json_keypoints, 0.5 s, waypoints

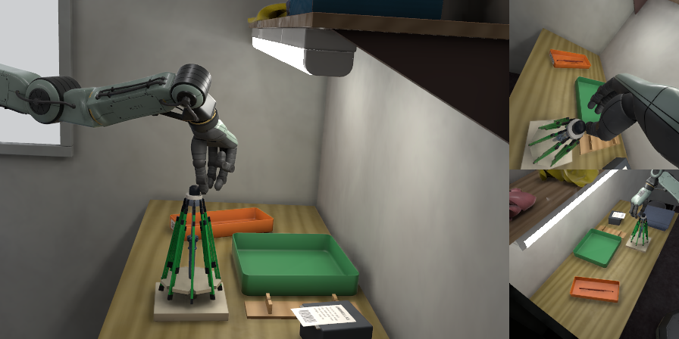R 530 584 289, 0 0 -100, -64 77 0, 28, tips 17 33 148, 31 80 150, 8 79 150, -13 51 69. Base. Camera 1746 111 634, -88 42 -23, 42 91 6
{"arm": {"points": [530.2, 584.2, 409.4, 545.1, 565.9, 289.3, 514.5, 602.9, 289.5], "thumb": [16.9, 32.6, 148.2], "index": [31.0, 80.1, 150.3], "middle": [7.9, 79.5, 149.9], "ring": [-13.4, 51.1, 69.0]}, "base": [0.0, 0.0, 0.000]}

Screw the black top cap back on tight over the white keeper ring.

{"arm": {"points": [541.2, 570.0, 409.4, 557.6, 550.0, 289.3, 524.3, 590.7, 289.5], "thumb": [19.9, 27.1, 149.3], "index": [31.0, 80.2, 150.3], "middle": [8.0, 79.4, 150.0], "ring": [-13.4, 50.7, 68.4]}}
